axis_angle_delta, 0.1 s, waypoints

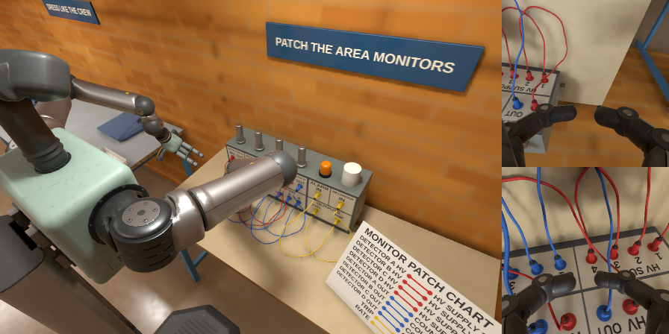R 605 -22 147, 55 16 -82, -5 99 16, 17, tips 0 -19 129, 23 102 129, 0 16 131, -23 102 129. L 520 272 291, 37 4 -93, -10 100 0, 16, tips 0 18 129, 23 -100 131, 0 -16 130, -23 -103 129. Base. Camera -28 -597 1071, 56 48 -68, 59 -80 -9

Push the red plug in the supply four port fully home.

right position: 2.9 0.8 -3.3; rotation: -0.71 -0.08 0.70 0.4; gripper: 1.8; thumb: 0.0 0.0 0.0; middle: 0.0 0.1 0.0; ring: 0.0 0.0 0.0
left position: 0.0 -0.1 0.0; rotation: 0.09 -0.58 -0.81 0.5; gripper: 1.7; thumb: 0.0 0.1 0.0; index: 0.0 -0.2 -0.2; middle: 0.0 0.0 0.0; ring: 0.0 0.0 0.0
base: 0.0 0.0 0.0
